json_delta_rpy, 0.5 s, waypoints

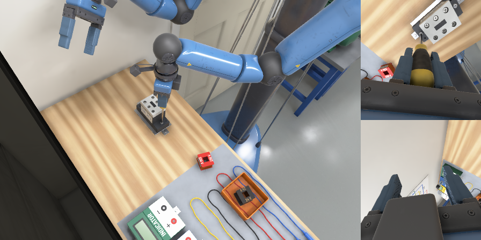R 611 -276 378, 66 34 -66, -70 -2 -71, 76. L 454 -98 187, 0 0 -100, -82 -58 0, 30. Base. Camera 834 271 911, -43 -32 -85, -71 70 9

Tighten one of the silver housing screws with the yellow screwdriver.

{"right": {"position": {"x": 0.4, "y": 0.2, "z": -0.1}}, "left": {"position": {"x": 0.5, "y": -0.3, "z": -6.3}, "rotation": {"roll": 0.0, "pitch": -0.1, "yaw": -41.0}, "grip": 0.00}, "base": {"forward": -0.1, "left": 0.2, "turn_left": 0.0}}
